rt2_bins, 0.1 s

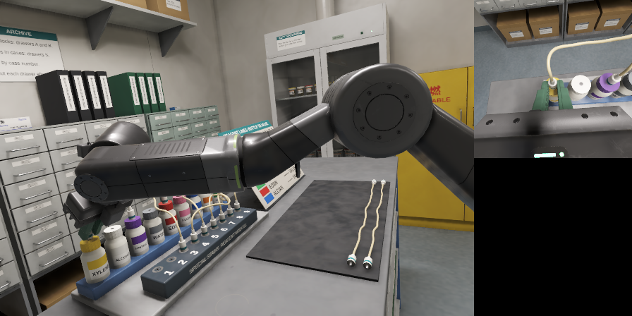R 884 239 146, 69 0 -72, 0 -100 -1, 14. Base. Camera 331 519 356, 53 -82 -19, -85 -52 -13

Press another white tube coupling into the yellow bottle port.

0 128 128 129 128 128 128 254 128 128 128
